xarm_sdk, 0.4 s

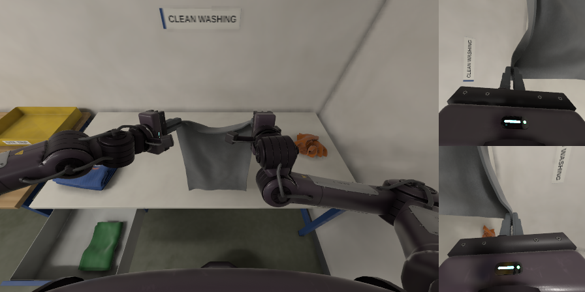R 524 -109 1288, 91 1 -42, 42 0 91, 3. L 525 139 1287, 83 -42 -38, -42 -1 -91, 5. Base. Head 0 50. Camera 124 5 1646, 64 0 -76, 0 -100 0
right.set_servo_cartesian([524.0, -109.4, 1287.9, 114.9, -0.1, 90.5])
right.set_gripper_position(26)
left.set_servo_cartesian([525.2, 138.9, 1286.7, -112.5, -10.3, -112.6])
left.set_gripper_position(42)
base.move(0.0, 0.0, 0.0)
head.move(-0.1, 50.0)

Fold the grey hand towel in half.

right.set_servo_cartesian([530.7, -113.9, 1285.2, 115.1, -0.2, 90.6])
right.set_gripper_position(40)
left.set_servo_cartesian([530.0, 136.2, 1285.2, -112.8, -10.3, -112.5])
left.set_gripper_position(55)
base.move(1.6, -0.6, 0.0)
